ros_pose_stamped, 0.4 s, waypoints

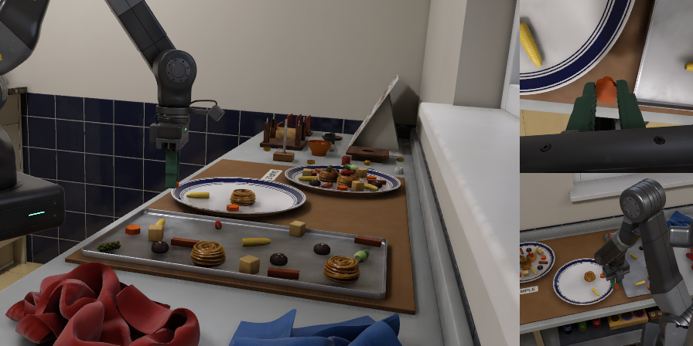R 324 270 73, 1 -1 -100, 60 -80 1, 20. Base. Camera 1138 -518 356, -59 78 -22, 79 61 6
pose: {position: {x: 0.3235, y: 0.2704, z: 0.0734}, orientation: {x: 0.949, y: 0.316, z: 0.002, w: 0.005}}
gripper: {position: 0.0204}
base: {forward: 0.0000, left: 0.0000, turn_left: 0.000}

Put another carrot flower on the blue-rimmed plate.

pose: {position: {x: 0.2888, y: 0.3889, z: 0.0710}, orientation: {x: 0.952, y: 0.306, z: -0.001, w: 0.001}}
gripper: {position: 0.0160}
base: {forward: 0.0001, left: 0.0000, turn_left: 0.000}
